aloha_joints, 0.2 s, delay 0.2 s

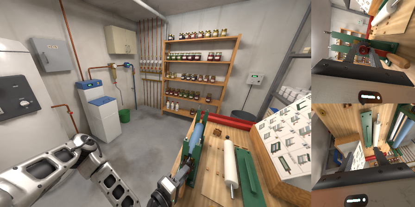R joints 102 94 -69 136 94 -92 54, 339 -339 330, 48 0 -88, 16 98 9, 61. L joints 65 26 -125 114 -51 -77 28, 413 -12 116, 86 -52 0, 0 -1 -100, 38. Torso joints 473. Base. Head 17 25. Camera 129 26 540, 87 26 -42, 28 -96 0
[1.127, 0.458, -2.173, 1.996, -0.893, -1.348, 0.486, 0.35, 1.785, 1.632, -1.207, 2.376, 1.639, -1.612, 0.937, 0.55, 0.473, 0.000, 0.000, 0.000, 0.289, 0.430]

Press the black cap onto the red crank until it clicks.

[1.084, 0.569, -2.188, 2.145, -0.934, -1.375, 0.400, 0.35, 1.784, 1.633, -1.207, 2.379, 1.639, -1.611, 0.938, 0.55, 0.473, 0.000, 0.000, 0.000, 0.289, 0.430]
